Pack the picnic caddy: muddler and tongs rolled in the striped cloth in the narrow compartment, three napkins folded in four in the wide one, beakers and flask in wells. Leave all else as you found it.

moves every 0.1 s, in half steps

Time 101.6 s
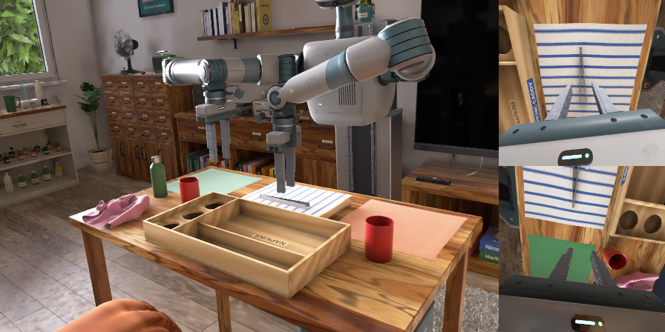C517 R473592561499600500436499423045e442523631 L522610536499600500550500587050e596516487

L533488468500456500500
L534494466500452500500
L533496465500452500500
L533496465500452500500e476482512
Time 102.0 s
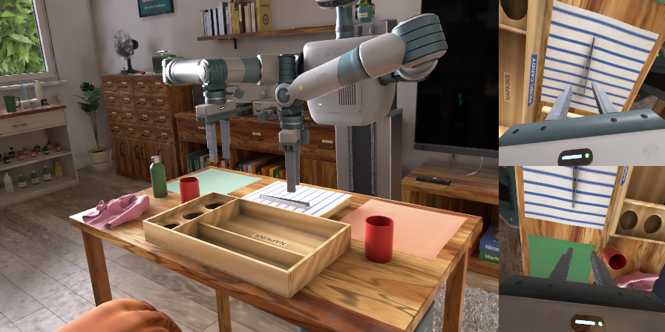C517 R473592561499600500436499423045e442523631 L527608531499600500525500597050e602515484

L533498465500452500500e476478512
L536498465500452500500
L536498465500450500500
L536496465502452499500
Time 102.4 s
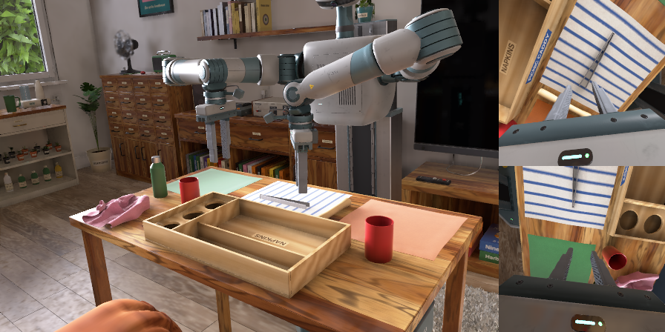C517 R473592561499600500436499423045e442523631 L532607526499600500498500600050e609513482

L533496465502452499500
L533496465500452500500
L533498465500452500500
L534498466500452500500
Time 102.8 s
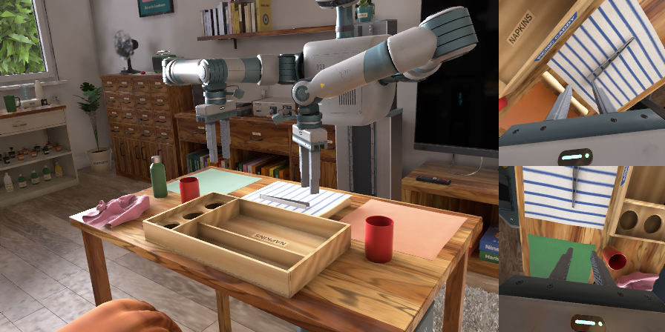C517 R473592561499600500436499423045e442523631 L537606520499600500471500596050e616513481

L534498466500452500500
L536496465500452500500e472478510
L535496464500452500500e472476510
L533496465500452500500e474476509
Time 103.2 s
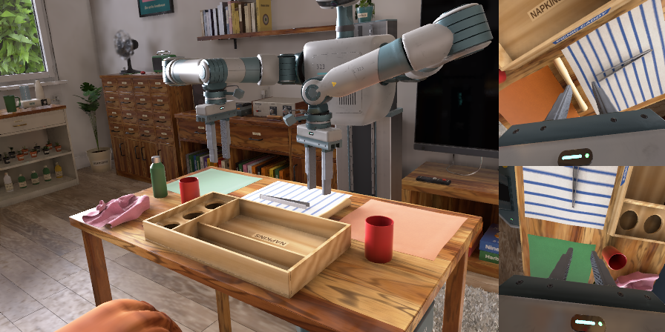C517 R473592561499600500436499423045e442523631 L543605515499600500446500584050e624512480

L533502468500452500500e472482507
L531506469500456500500
L527516473500464500500
L519524479500474500500
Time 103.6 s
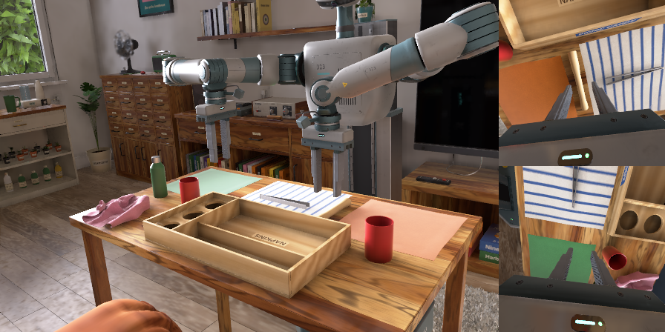C517 R473592561499600500436499423045e442523631 L547606510499600500427500568050e630512479

L513526487500484500500
L508522494
L505514496
hold
